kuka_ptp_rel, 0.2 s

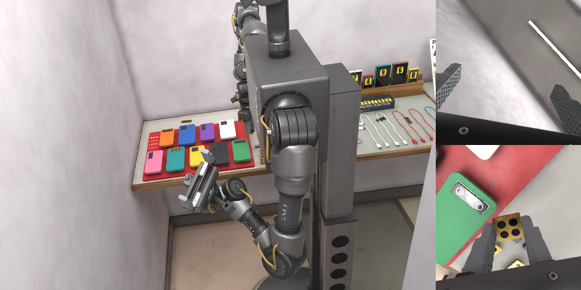R joints 13 95 -91 126 -14 -30 -47, 112 -508 923, 0 0 -100, -59 -81 0, 32. L joints 4 14 -42 137 70 48 -136, 319 329 1370, 6 55 83, -52 -69 50, 110. Torso joints 923. Base. Camera 241 1082 1972, 2 -82 -57, -99 7 -13

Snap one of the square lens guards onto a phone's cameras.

R: PTP_REL {A1 4.48, A2 -0.86, A3 6.98, A4 -5.79, A5 -11.31, A6 6.57, A7 12.10}
R: GRIP(0.0)
L: PTP_REL {A1 0.04, A2 -0.02, A3 0.02, A4 -0.07, A5 0.01, A6 -0.03, A7 0.03}
